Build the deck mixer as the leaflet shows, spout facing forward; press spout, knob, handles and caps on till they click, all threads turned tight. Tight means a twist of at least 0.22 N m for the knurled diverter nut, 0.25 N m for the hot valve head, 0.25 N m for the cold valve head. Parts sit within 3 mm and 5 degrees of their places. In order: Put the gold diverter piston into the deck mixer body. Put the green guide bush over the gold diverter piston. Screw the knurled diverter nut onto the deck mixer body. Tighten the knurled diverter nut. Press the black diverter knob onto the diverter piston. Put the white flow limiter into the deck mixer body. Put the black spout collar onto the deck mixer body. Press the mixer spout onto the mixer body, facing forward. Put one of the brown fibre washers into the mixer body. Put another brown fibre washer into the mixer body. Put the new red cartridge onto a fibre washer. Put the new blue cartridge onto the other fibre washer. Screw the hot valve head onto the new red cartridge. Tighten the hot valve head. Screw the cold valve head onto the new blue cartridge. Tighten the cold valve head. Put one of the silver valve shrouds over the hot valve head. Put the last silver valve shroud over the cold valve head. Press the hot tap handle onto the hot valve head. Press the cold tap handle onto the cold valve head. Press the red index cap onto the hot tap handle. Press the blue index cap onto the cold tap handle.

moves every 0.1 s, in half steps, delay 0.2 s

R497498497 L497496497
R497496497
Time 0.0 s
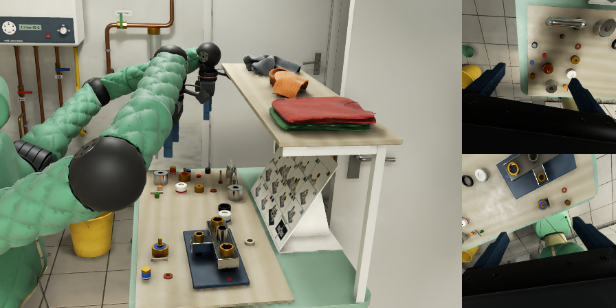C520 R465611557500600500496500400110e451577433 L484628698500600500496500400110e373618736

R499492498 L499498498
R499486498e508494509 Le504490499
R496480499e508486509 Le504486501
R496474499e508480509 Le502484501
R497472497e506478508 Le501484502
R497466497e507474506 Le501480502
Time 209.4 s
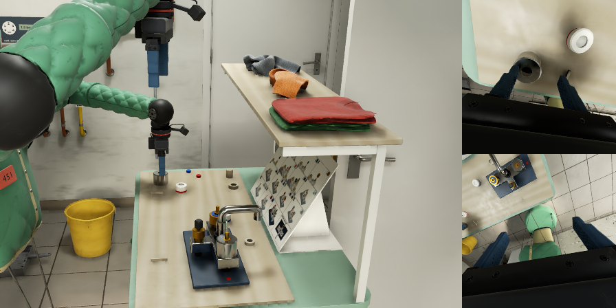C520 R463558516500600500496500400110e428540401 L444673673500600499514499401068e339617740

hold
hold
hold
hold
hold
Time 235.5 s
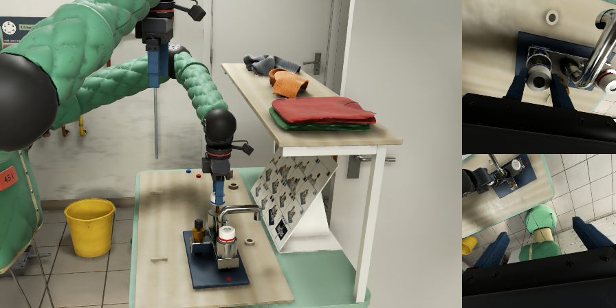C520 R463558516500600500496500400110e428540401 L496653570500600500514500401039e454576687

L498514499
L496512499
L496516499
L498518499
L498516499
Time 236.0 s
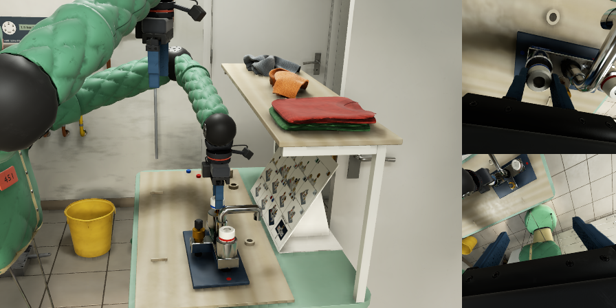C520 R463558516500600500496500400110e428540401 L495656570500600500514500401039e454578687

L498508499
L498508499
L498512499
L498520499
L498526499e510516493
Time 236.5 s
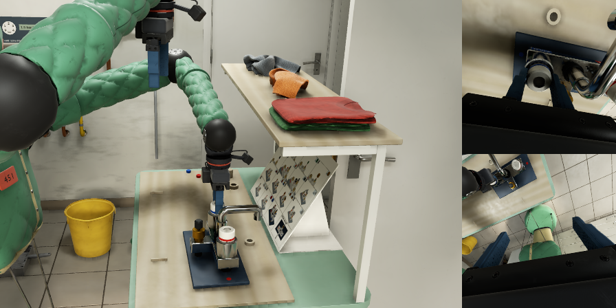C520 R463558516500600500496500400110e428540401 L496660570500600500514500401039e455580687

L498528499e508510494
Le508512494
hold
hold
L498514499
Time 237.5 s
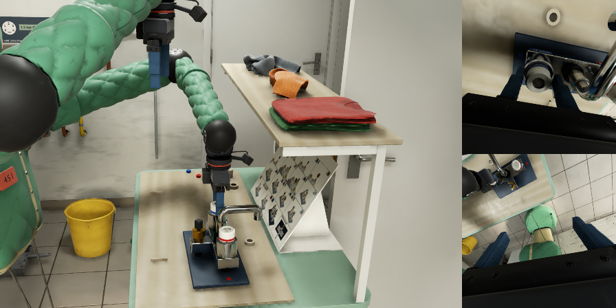C520 R464558516499600500496500400110e428540401 L496661570500600500514500401049e455580687

L494470500
L496454507500500500483
L492450541e473490529
L487460582e444494565
L480478617e423512586
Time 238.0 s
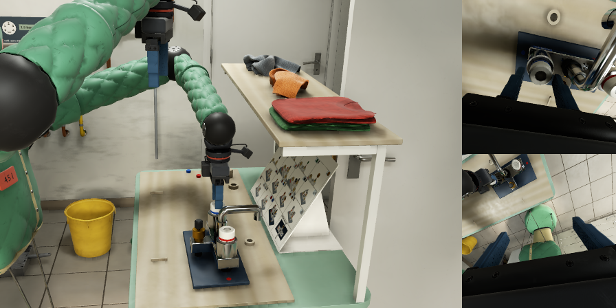C520 R463558516500600500496500400110e428540401 L495654571500600500514500401049e454578688

L476494631e413526591
L476514633e410536588
L477524629e410542580
L480532625e410546572
L479538623e408546567
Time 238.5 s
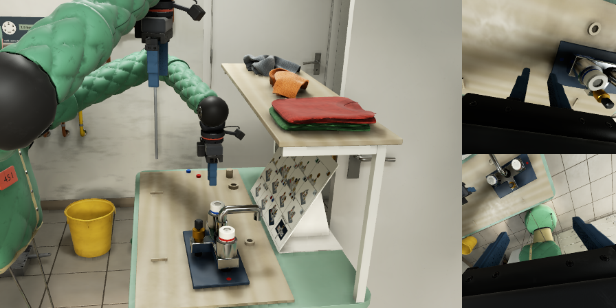C520 R463558516500600500496500400110e428540401 L490653602500600500514500401032e432581710

L477542622e408542557
L476542624
L479542621
L479544621
L479546623
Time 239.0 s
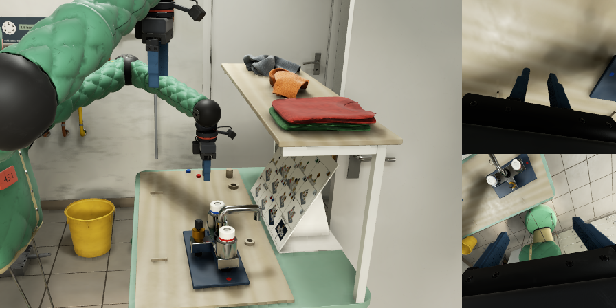C520 R463558516500600500496500400110e428540401 L485663635500600499514499401032e405593729

L479544621
L479540621
L478538625
L477532622
L480522611
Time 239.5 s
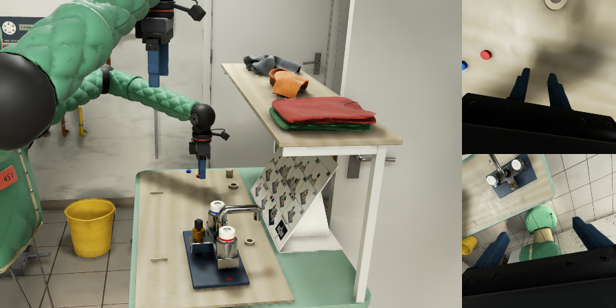C520 R463558516500600500496500400110e428540401 L480676668500600500514500401032e379604738

L486512583
L491504554
L495498524
hold
hold
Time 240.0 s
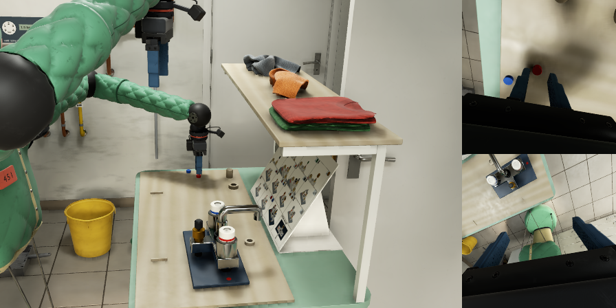C520 R463558516500600500496500400110e428540401 L477681691500600500514500401032e362609741

hold
hold
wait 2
L497494495
hold
L499496498
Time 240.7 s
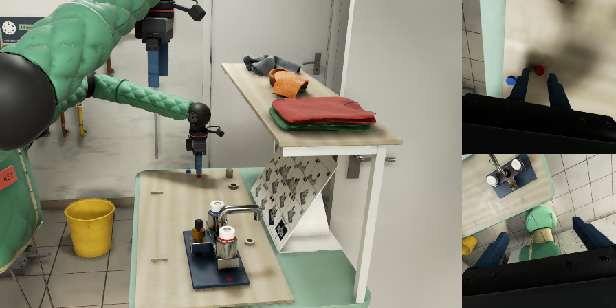C520 R463558516500600500496500400110e428540401 L477681691500600500514500401032e361609741

hold
hold
L498510499
L498524499
L499522498
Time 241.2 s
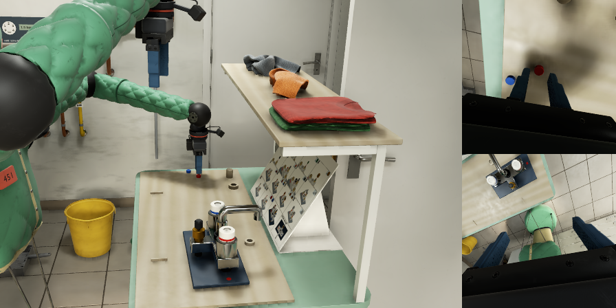C520 R463558516500600500496500400110e428540401 L477681691500600500514500401032e361609741

L501508498
L499500498
hold
L496496499500500500477
L498496499
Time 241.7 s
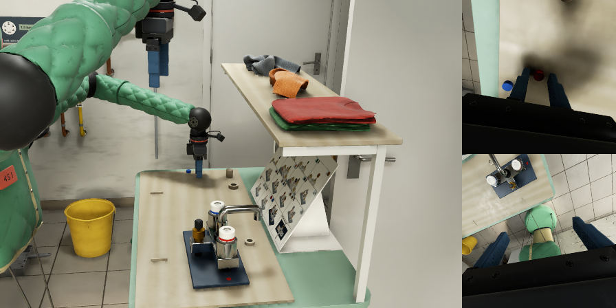C520 R463558516500600500496500400110e428540401 L477685691500600500514500401032e362609741

hold
hold
hold
hold
L498480499
L500464492
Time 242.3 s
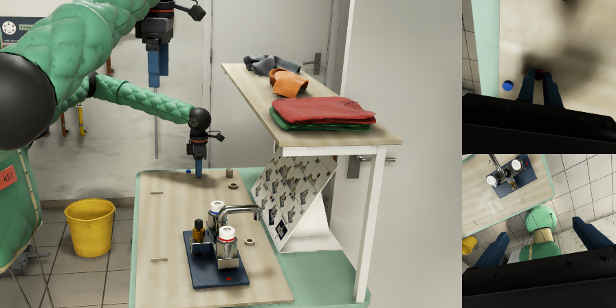C520 R463558516500600500496500400110e428540401 L477685691500600500514500401016e362609741

L504454459
L510452422
Re508502507 L516450394e576474491
L518448380e590464485
L520444368
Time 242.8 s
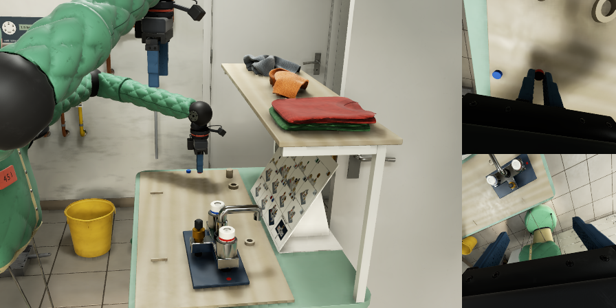C520 R463558516500600500496500400110e428540401 L479676681500600500514500401016e366608740

L519446366
L516454373
L516454373
L519454372e615454455
L519458372e613450450
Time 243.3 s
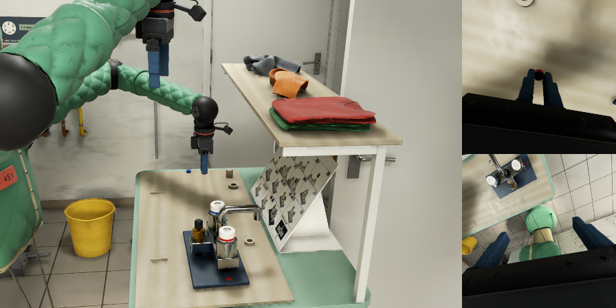C520 R463558516500600500496500400110e428540401 L484664648500600500514500401016e389599735

L520456368e618450439
L519460372e613456433
L519462372e611458426
L517464370e612458416
L517464370e607462413
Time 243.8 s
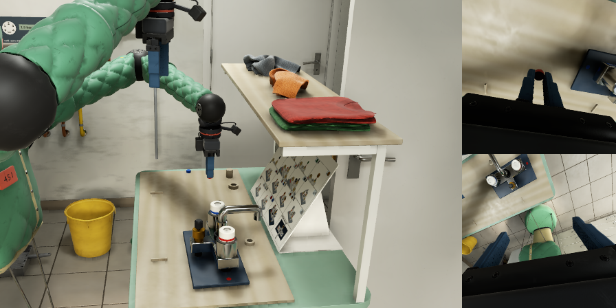C520 R463558516500600500496500400110e428540401 L489654615500600500514500401016e417587722

L519464370e602464407
L518470368e600470400
L520472368e596474395
L520474368e589472389
L520478368e584478385
